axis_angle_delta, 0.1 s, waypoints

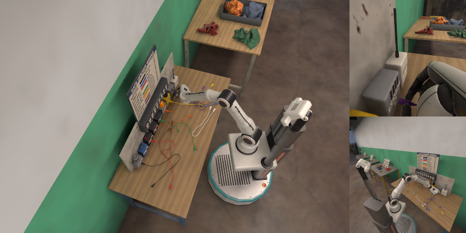R 583 -545 39, 47 -25 -84, -47 -88 0, 2, tips 25 49 154, 26 80 157, 9 64 89, -14 61 79, -31 59 72. Base. Camera 560 721 1819, 2 -50 -87, -100 5 -5

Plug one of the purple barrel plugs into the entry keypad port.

position: 0.2 -0.1 0.0; rotation: 0.04 -0.13 0.99 0.3; gripper: 0.0; thumb: 0.2 0.5 -0.2; index: 0.1 -0.6 -0.4; middle: 0.0 0.0 0.0; ring: 0.0 0.0 0.0; little: 0.1 -0.1 0.1
base: -0.1 0.0 0.0
